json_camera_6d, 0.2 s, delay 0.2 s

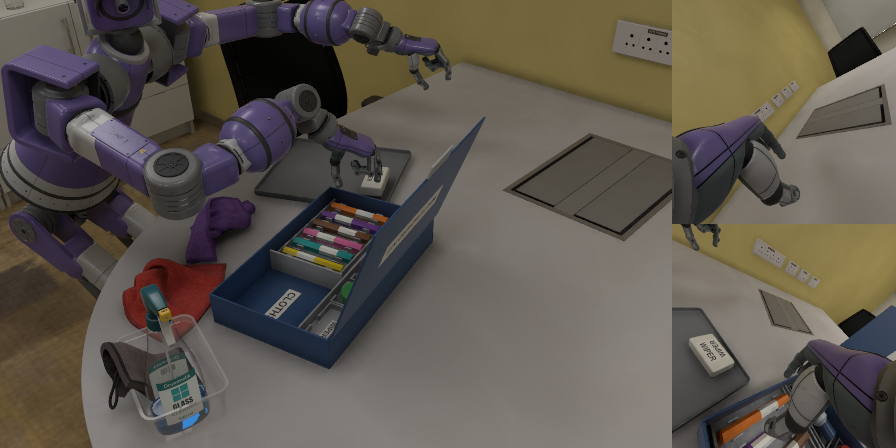R 46 -93 1427, 9 80 60, 99 -14 3, 43, tips 15 7 124, 15 86 126, 6 44 74, -10 40 66. L 252 -362 1727, 44 75 49, -90 33 29, 27, tips 15 -18 125, 15 -76 126, 6 -44 74, -10 -40 66. Base. Camera 847, -4 -83 -56
{"right": {"position": [0.046, -0.093, 1.427], "rotation": [-0.108, -0.586, 0.803, 0.990, -0.139, 0.031], "gripper": 0.043, "thumb": [0.015, 0.007, 0.124], "index": [0.015, 0.086, 0.126], "middle": [0.006, 0.044, 0.074], "ring": [-0.010, 0.040, 0.066]}, "left": {"position": [0.252, -0.362, 1.727], "rotation": [-0.059, 0.565, -0.823, -0.897, 0.333, 0.292], "gripper": 0.027, "thumb": [0.015, -0.018, 0.125], "index": [0.015, -0.076, 0.126], "middle": [0.006, -0.044, 0.074], "ring": [-0.010, -0.040, 0.066]}, "base": [0.000, 0.000, 0.000]}

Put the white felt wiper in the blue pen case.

{"right": {"position": [0.057, -0.140, 1.496], "rotation": [0.141, -0.670, 0.729, 0.987, 0.033, -0.160], "gripper": 0.044, "thumb": [0.015, 0.006, 0.124], "index": [0.015, 0.087, 0.126], "middle": [0.006, 0.044, 0.074], "ring": [-0.010, 0.040, 0.066]}, "left": {"position": [0.252, -0.362, 1.727], "rotation": [-0.059, 0.564, -0.823, -0.897, 0.333, 0.293], "gripper": 0.027, "thumb": [0.015, -0.018, 0.125], "index": [0.015, -0.076, 0.126], "middle": [0.006, -0.044, 0.074], "ring": [-0.010, -0.040, 0.066]}, "base": [0.000, 0.000, 0.000]}
